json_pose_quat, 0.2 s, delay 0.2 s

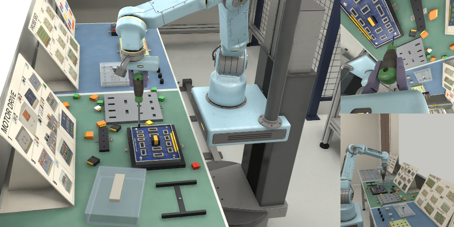R 459 268 200, -2 -3 -100, 97 -24 -1, 31. Base. Camera 562 1447 852, -16 -83 -54, -99 16 4
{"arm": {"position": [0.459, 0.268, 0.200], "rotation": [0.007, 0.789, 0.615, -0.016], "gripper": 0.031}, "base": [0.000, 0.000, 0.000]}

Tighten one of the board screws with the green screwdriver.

{"arm": {"position": [0.461, 0.276, 0.201], "rotation": [0.013, 0.462, 0.887, -0.012], "gripper": 0.000}}
